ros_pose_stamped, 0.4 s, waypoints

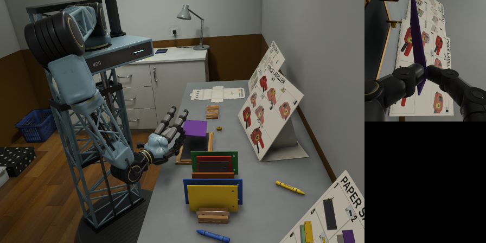R 471 78 117, -8 100 0, 1 0 100, 0, tips 0 -12 175, 30 103 173, 0 8 178, -30 103 173. Camera 1269 -627 704, -67 60 -44, 70 71 -9
pose: {position: {x: 0.4705, y: 0.0780, z: 0.1172}, orientation: {x: 0.024, y: -0.708, z: -0.705, w: 0.030}}
gripper: {position: 0.0000}
thumb: {thumb_x: 0.0000, thumb_y: -0.0117, thumb_z: 0.1745}
index: {index_x: 0.0303, index_y: 0.1030, index_z: 0.1734}
middle: {middle_x: 0.0000, middle_y: 0.0085, middle_z: 0.1775}
ring: {ring_x: -0.0303, ring_y: 0.1030, ring_z: 0.1734}

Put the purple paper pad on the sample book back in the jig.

pose: {position: {x: 0.4716, y: 0.0756, z: 0.1028}, orientation: {x: 0.025, y: -0.710, z: -0.703, w: 0.028}}
thumb: {thumb_x: 0.0000, thumb_y: 0.0106, thumb_z: 0.1628}
index: {index_x: 0.0303, index_y: 0.1078, index_z: 0.1701}
middle: {middle_x: 0.0000, middle_y: -0.0272, middle_z: 0.1551}
ring: {ring_x: -0.0303, ring_y: 0.1078, ring_z: 0.1701}
